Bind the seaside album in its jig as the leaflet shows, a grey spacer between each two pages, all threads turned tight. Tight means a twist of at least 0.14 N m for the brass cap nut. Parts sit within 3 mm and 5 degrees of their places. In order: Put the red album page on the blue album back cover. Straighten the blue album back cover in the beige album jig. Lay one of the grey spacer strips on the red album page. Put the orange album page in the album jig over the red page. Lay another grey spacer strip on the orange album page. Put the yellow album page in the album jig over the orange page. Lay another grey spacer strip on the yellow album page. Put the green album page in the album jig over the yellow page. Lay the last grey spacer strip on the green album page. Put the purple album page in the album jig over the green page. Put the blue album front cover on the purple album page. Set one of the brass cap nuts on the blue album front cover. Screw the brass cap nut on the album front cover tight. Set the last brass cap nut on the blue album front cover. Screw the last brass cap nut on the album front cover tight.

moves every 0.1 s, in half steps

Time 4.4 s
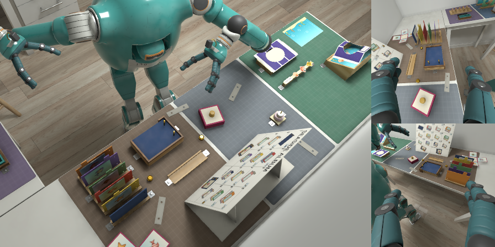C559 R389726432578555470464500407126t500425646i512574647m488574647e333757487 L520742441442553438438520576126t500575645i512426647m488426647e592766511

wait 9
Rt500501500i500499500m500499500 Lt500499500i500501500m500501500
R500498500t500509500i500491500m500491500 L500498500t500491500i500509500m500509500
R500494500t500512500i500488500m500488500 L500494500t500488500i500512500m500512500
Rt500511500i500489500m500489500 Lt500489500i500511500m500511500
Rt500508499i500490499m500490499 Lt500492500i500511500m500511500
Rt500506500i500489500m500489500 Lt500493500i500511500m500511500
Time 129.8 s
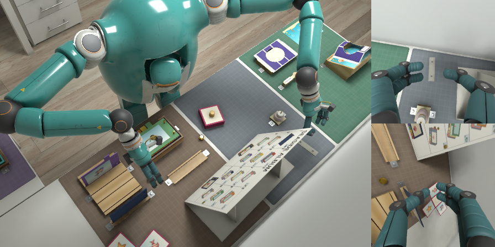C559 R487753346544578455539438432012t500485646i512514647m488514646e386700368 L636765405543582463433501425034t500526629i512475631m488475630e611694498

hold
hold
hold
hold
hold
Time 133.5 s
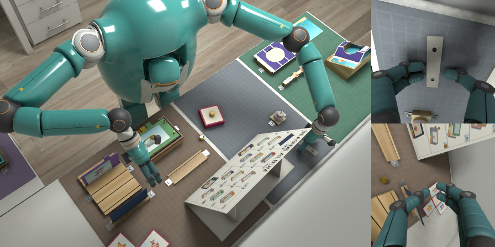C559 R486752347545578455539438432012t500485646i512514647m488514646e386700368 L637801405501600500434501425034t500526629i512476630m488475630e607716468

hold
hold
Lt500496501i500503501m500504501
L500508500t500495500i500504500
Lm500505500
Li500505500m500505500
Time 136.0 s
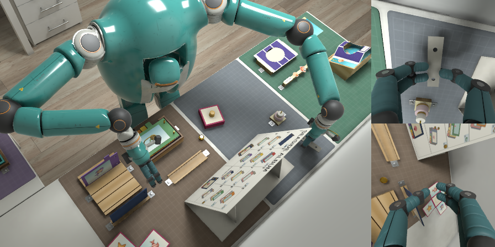C559 R487752347545577455539438432012t500485646i512514647m488514646e386700368 L636790405502600498434500425018t500519630i512484631m488484631e609709473

L488424520484500480500t500493496m500506497
L483432525478500475500
L478436526477500473500
L478438526477500471500
L479440524477500473500
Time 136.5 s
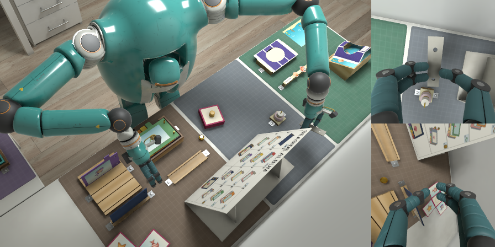C559 R487752347545577455539438432012t500485646i512514647m488514646e386700368 L632771411526594480434502425018t500519630i512484631m488485631e611694494

L479444522476500475500
L482452521482500478500
L487464516485500483500
L495480507492500490500
hold
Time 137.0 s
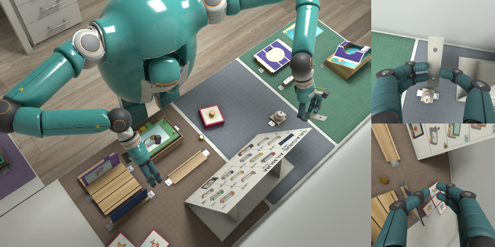C559 R486752347545577455539438432012t500485646i512514647m488514646e386700368 L629759416542584465434502424018t500519630i512484631m488485631e609689507

hold
hold
hold
hold
B497498502
L500500500 B489493507
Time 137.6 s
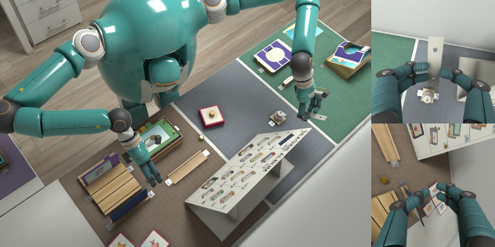C559 R487753347545578456540438432012t500485646i512514647m488514646e385700368 L629759416542584466435502424018t500519630i512484631m488485631e609689508

B477485515
B466478522
B457472528
B451468532
B449466534
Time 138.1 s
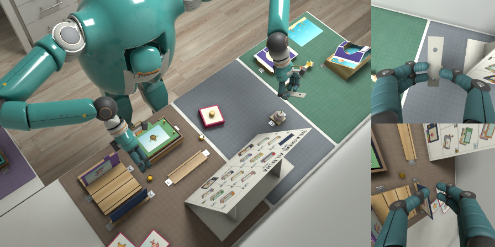C559 R477752359548578459545438436012t500485646i512514647m488514646e375700371 L613759439545584469441502419018t500519630i512484631m488485631e586689529

B450467533
B454469531
B460474526
B469480520
B480487513
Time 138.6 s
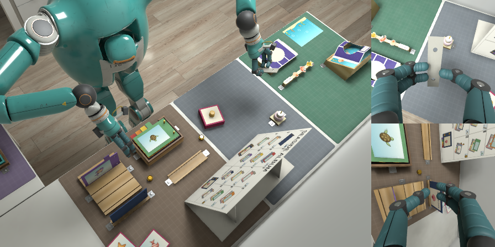C559 R463752373553577465552438441012t500485646i512514647m488514646e361700373 L589758468548584474451502413018t500519630i512484631m488485631e554689553

hold
hold
hold
hold
hold
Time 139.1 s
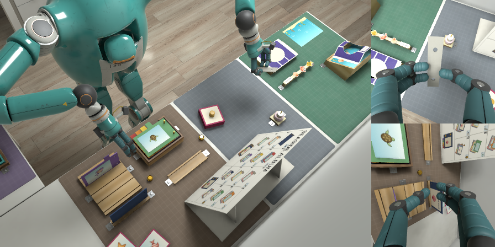C559 R464752373553578465552438441012t500485646i512514647m488514646e360700373 L589759468548584475451502413018t500519630i512484631m488485631e552689554

hold
hold
hold
hold
hold
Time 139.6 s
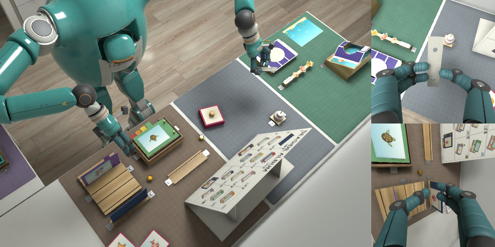C559 R463752373553578465552438441012t500485646i512514647m488514646e360700373 L589759469548584475451502413018t500519630i512484631m488485631e551689554

R489504500508500508500 L472506484503502503500
R478506500516500513500 L446512468506506507500
R468508498523500518500 L434514461507508509500
R466510499526500522500 L434512461509506510500
R463510500526500522500 L432514460509506510500
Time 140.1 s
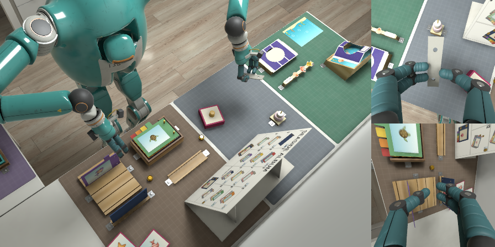C559 R456755373540589480560457432012t500485646i512514647m488514646e358697374 L574762460541588478446504416018t500519630i512484631m488485631e554691547

R463510500527500522500 L434514461507506509500
R463512500527500522500 L433514463506508511500e509504447
R465512500527500522500 L434514461506508511500
R465512500526500522500 L434514461507506509500
R470516500524500521500 L432516460507506509500
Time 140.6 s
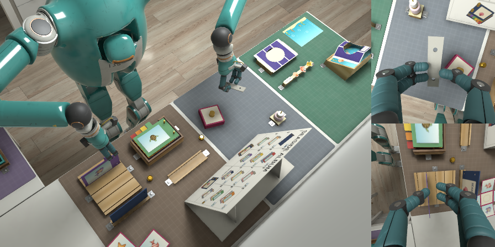C559 R447758373523597500565485426012t500485646i512514647m488514646e358696374 L558766451532593481441503419018t500519630i512484631m488485631e557694532

R476528501517500516500 L432514460509506510500
R485538500511500511500 L434514461509508510500
R492526499 L434514461507508509500
R498510499 L434514461507506509500
L434514461506506511500e491508433
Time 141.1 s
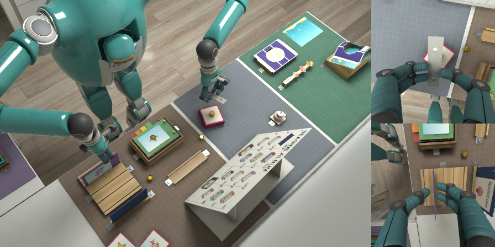C559 R443764373514599509566497425012t500485646i512514647m488514646e360699373 L537770439522597486436503424018t500519630i512484631m488485631e557698515

R500500500 L434516461506506511500
L434514461507508509500
L434512461507508509500
L432514460507506509500
L434516461507506509500
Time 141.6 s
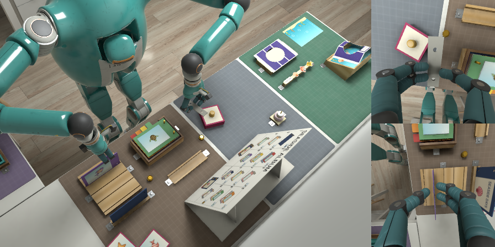C559 R443764373514599509566497425012t500485646i512514647m488514646e360699373 L519774428512599492431502428018t500519630i512484631m488485631e553702497

L434516461507506509500
L434514461507508509500
L432514460506508511500
L435514459504506510500
L438514463505506509500
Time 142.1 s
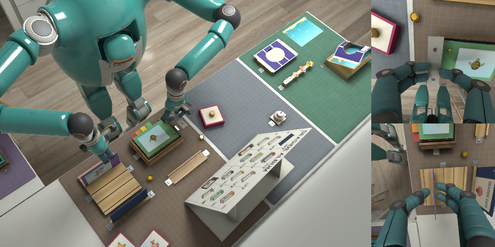C559 R443764373514599509566497425012t500485646i512514647m488514646e360699373 L501778418502600497426500433018t500519630i512484631m488484631e544707480

L444512468506506507500
L467508482
L490502493
L502500501499500502500
L502500501
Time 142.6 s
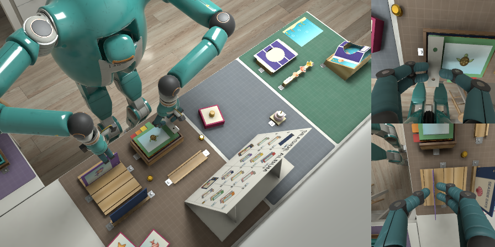C559 R443764373514599509566497425012t500485646i512514647m488514646e360699373 L495780415499600500425499434018t500519630i512484631m488484631e539709474

hold
hold
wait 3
R501498498
hold
hold
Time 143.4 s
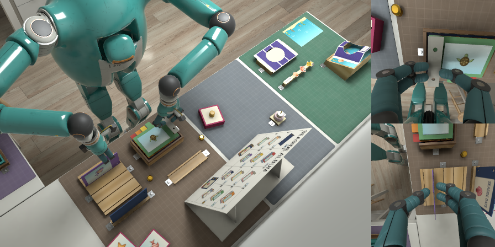C559 R443764373514599509566497425012t500485646i512514647m488514646e360699373 L495780415499600499425499434018t500519630i512484631m488484631e539710474

hold
R500516500 L500506500
R501532498 L500512500
R501538498 L500516500
R499530497e503504499 L501514498
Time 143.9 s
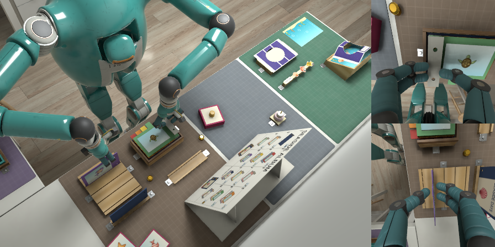C559 R443770373514599509566498425012t500485646i512514647m488514646e360701373 L495782415499600500425499434018t500519630i512484631m488484631e539711474

R500516500 L500510500500502500500
R500504500
hold
hold
R501500503t500505500i500495500m500496500 L502504501500498500500
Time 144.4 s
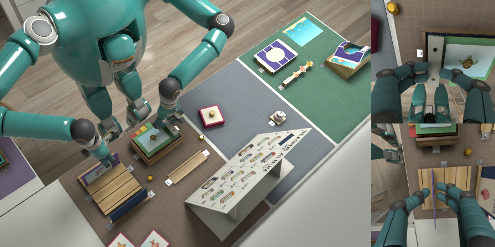C559 R443771373514599509566497425012t500485646i512514647m488514646e361701373 L495783415499600500424499435018t500519630i512484631m488484631e539711474

R500500504i500494500m500495500 L502508501
Rt500505500i500494500 L502512501
Rt500505500i500494500m500495500 L500512500
Rt500505500i500495500m500495500 L500512500
Rt500501500i500498499m500495500 L500512500
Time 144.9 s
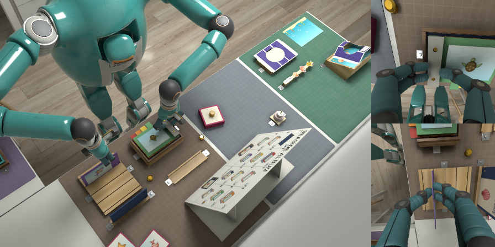C559 R443771373514599509566497425000t500491646i512507648m488508647e361701373 L495786415499600500425499434018t500519630i512484631m488484631e539713474

Rt500510495i500491496m500494497 L500514500
Rt500520489i500484492m500487493 L498512499
Rt500527483i500479488m500481489 L498508499
L500502500
Ri500478489m500481490
Ri500479489
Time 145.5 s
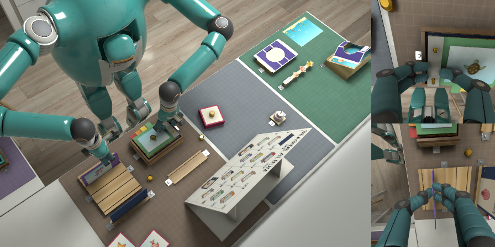C559 R443771373514599509566497425000t500493645i512506646m488506646e361701373 L495788415499600500425499434018t500519630i512484631m488484631e538714474

R502496501 Lt500494497m500505498
R502480501 L500500500t500498499i500502499m500502499
R501458503 L500502500t500501500i500499500m500499500
R501438503498500499500 Lt500502500i500498500m500498500
R508430506495500496500 Lt500504500i500496500m500496500
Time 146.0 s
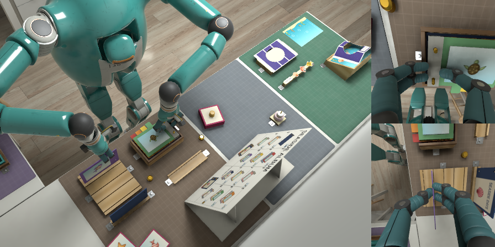C559 R444763373515599508566496425000t500493645i512506647m488506646e360698373 L495789415499600500425499434019t500520630i512484631m488484631e539714474

R529442514488500488500 Lt500504500i500494500m500494500
R548464520477500482500
R558486522473500478500
R561500521473500476500 L500498500
R561506521472500475500 L500482500
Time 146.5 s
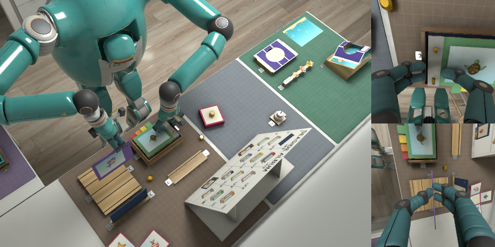C559 R456755378531595490563471428000t500493645i512506647m488506646e363697372 L495788415499600500425499434028t500523629i512478631m488478631e539714474

R560506523472500475500 L500464500
R560506523472500475500 L504454502494500498500e508464508
R558508522472500475500 L511454505489500495500
R553510523472500475500 L519458506479500493500t500499500
R548516525471498477500e551544491 L526468506471500492500
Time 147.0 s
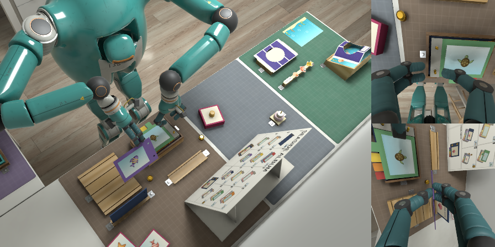C559 R471756383549581469554443438000t500494645i512506647m488506646e375705369 L497778415502600493425497434028t500524630i512478631m488478631e542707478

R542518529469498476500e552550494 L529468508466500492500
R534520532470500474500 L528468510465500492500
R526524537472500475500 L527470509467500490500
R520526541472500475500 L526472506469500491500
R511528546470498474500 L522476505473500493500
